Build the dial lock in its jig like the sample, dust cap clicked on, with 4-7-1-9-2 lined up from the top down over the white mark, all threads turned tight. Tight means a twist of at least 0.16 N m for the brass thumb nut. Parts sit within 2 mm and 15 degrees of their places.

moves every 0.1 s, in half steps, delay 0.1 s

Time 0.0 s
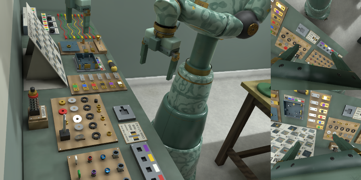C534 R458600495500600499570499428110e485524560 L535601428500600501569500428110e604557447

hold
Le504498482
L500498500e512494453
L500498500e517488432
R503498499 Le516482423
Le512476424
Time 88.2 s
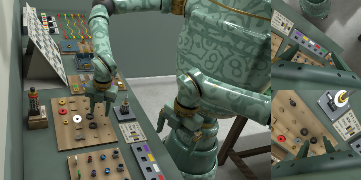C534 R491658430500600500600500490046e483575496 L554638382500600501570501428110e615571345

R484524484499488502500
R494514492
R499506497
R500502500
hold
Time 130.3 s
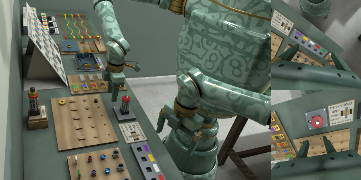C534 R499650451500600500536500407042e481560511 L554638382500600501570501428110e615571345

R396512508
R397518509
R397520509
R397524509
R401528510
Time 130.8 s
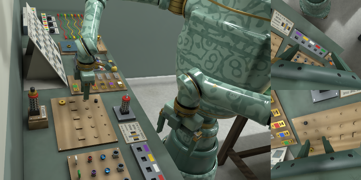C534 R472654453500600500536500407042e482562514 L554637382500600501570501428110e615571345

R414530508
R433530508
R458524504
R480518503
R494510500
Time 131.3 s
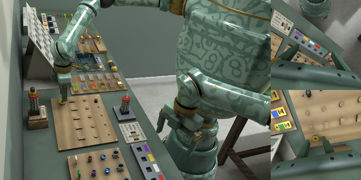C534 R452662455500600500536500407042e482568508 L554638382500600501570501428110e615571345

R498506499
R500502500
hold
hold
hold
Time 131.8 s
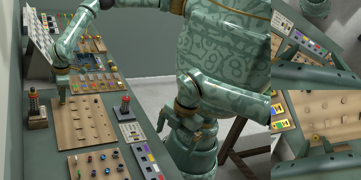C534 R451663455500600500536500407042e482569508 L554638382500600501570501428110e615571345

R501514503
R501528503
R501532503
R500522500
R500512500
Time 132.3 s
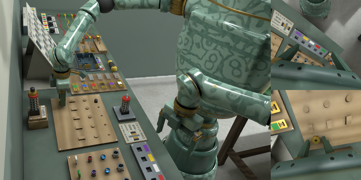C534 R451669455500600500536500407042e482572506 L554638382500600501570501428110e615571345

hold
hold
R502498501500500500460
R502498501500500500460
R500498500500500500460
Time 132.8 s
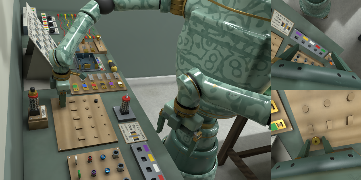C534 R451670455500600500536500407027e482573505 L554638382500600501570501428110e615571345

hold
hold
hold
R504482501
R508462501e495470513
R525442500
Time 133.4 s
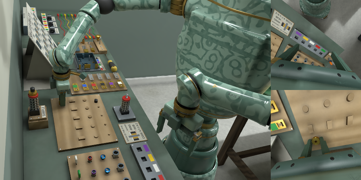C534 R451669455500600500536500407027e482572506 L554638382500600501570501428110e615571345

R547432498
R568432499
R584438497
R594448497
R601454495
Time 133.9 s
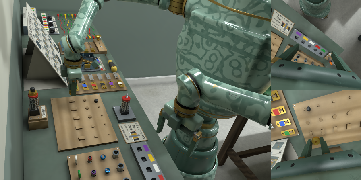C534 R464653454499600500536500407027e482561515 L554638382500600501570501428110e615571345

R606460495
R605466497
R607470497
R608474495e497482484
R608480495e496482469
